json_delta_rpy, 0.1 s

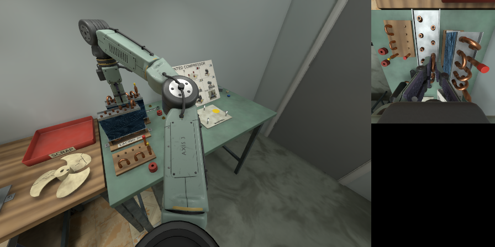R 779 198 214, 0 0 -100, 92 40 0, 9. Base. Head -9 39. Camera 241 -13 483, 77 -12 -63, -15 -99 0

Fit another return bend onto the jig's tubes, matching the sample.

{"arm": {"grip": 0.05}}
